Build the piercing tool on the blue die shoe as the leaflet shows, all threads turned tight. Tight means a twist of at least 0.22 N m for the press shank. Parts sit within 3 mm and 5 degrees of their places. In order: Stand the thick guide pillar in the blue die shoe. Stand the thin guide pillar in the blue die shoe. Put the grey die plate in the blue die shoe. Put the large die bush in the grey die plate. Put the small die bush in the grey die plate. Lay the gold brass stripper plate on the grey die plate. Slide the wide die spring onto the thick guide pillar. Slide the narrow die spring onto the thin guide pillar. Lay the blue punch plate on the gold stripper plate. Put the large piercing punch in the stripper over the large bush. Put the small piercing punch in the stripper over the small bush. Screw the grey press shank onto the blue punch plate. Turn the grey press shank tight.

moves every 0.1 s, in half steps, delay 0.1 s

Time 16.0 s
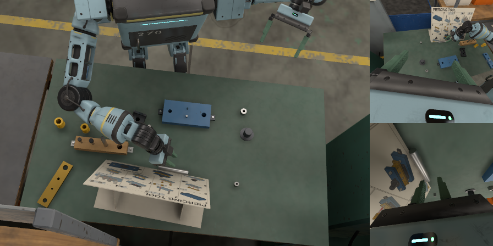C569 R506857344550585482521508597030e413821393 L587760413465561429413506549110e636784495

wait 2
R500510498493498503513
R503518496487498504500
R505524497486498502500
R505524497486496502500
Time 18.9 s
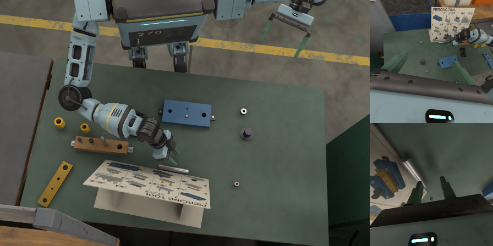C569 R508865348548583472517522596043e412826396 L587760413465561429413506549110e636784495

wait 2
R500498490506500499500
R497496479511500498500
R496496475512500498500
R496500477512500498500
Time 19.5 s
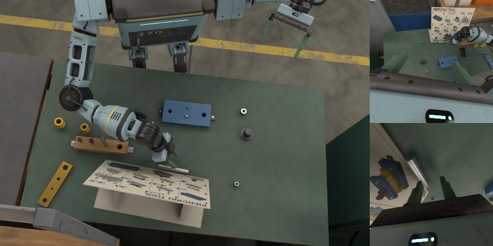C569 R507865344549584478517516597043e414825395 L587760413465561429413506549110e636784495

R497502483511500498500
R497504491506500499500
R498504498502500498500
hold
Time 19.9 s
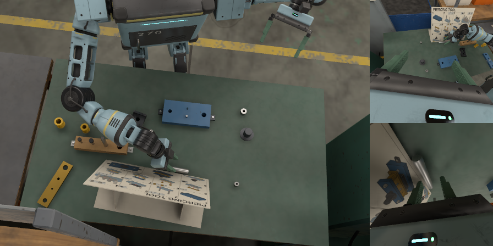C569 R507865342550585482517510598043e415824394 L588760413465561429413506549110e636784495

R500500500
hold
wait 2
R500506500
R500510502
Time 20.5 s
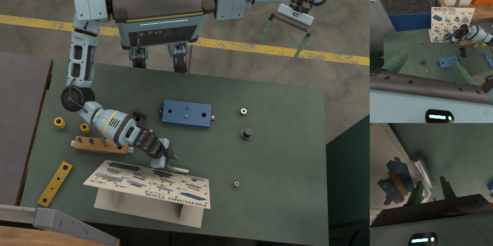C569 R507865342550585482517510598043e415824394 L588760413465561429413506549110e636784495

R501508506
R503500509
R502500512
R502498514
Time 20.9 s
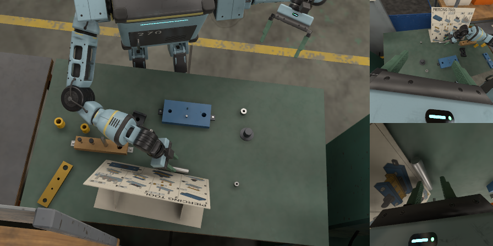C569 R507866343550585482517511598043e415825395 L587760413465561429413506549110e636784495

R502500514
R504500515
R503500517e494496499
R501498516
